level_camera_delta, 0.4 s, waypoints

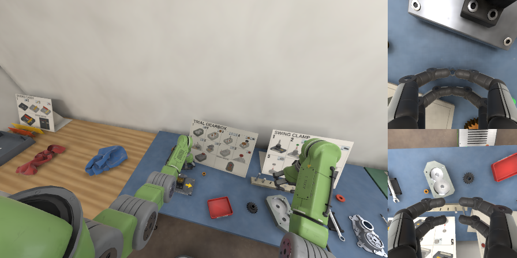R 407 608 279, 0 100 0, -97 0 24, 22, tips 18 -19 131, 18 19 130, -18 19 130, -18 -19 131. L -52 836 526, 0 100 0, -100 0 -6, 7, tips 18 11 130, 18 -12 131, -18 -6 130, -18 6 130. Base. Camera 838, 0 67 74, 100 0 0

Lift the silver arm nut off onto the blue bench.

R500500500t500500500i500500500m500500500r500500500 L499501499500500500504t500502500i500497500m500497500r500503500 B500500500
